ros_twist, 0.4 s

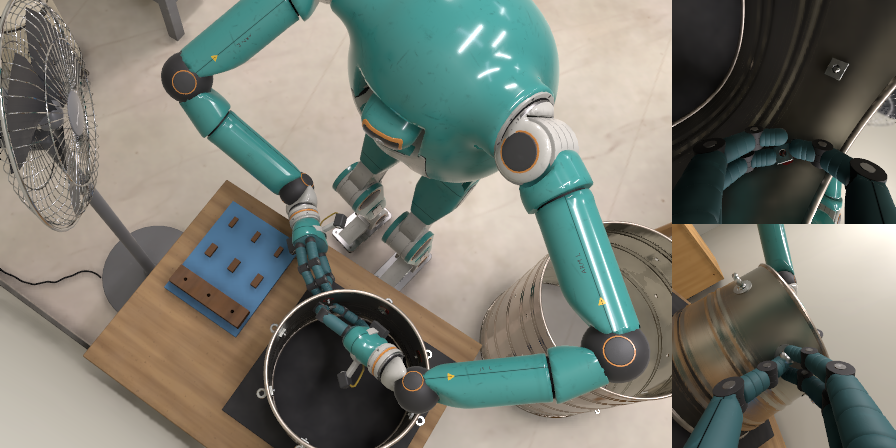R 424 139 130, 47 86 21, 31 -38 87, 0, tips 0 -3 144, 12 8 148, -12 2 145. L 445 166 129, 1 -90 -44, 40 -40 82, 6, tips 0 13 130, 12 -5 130, -12 -14 131. Base. Camera 644 344 1253, -27 -24 -93, -74 68 4

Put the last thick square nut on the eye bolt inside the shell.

right_twist: {linear: {x: 0.009, y: -0.004, z: 0.016}, angular: {x: -0.99, y: -1.69, z: -0.01}}
right_gripper: {position: 0.000}
right_thumb: {thumb_x: 0.000, thumb_y: 0.000, thumb_z: 0.000}
right_index: {index_x: 0.000, index_y: 0.000, index_z: 0.000}
right_middle: {middle_x: 0.000, middle_y: 0.000, middle_z: 0.000}
left_twist: {linear: {x: -0.001, y: -0.002, z: -0.001}, angular: {x: 0.00, y: 0.00, z: 0.00}}
left_gripper: {position: 0.002}
left_thumb: {thumb_x: 0.000, thumb_y: 0.000, thumb_z: 0.000}
left_index: {index_x: 0.000, index_y: 0.000, index_z: 0.000}
left_middle: {middle_x: 0.000, middle_y: 0.000, middle_z: 0.000}
cmd_vel: {linear: {x: 0.000, y: 0.000}, angular: {z: 0.000}}
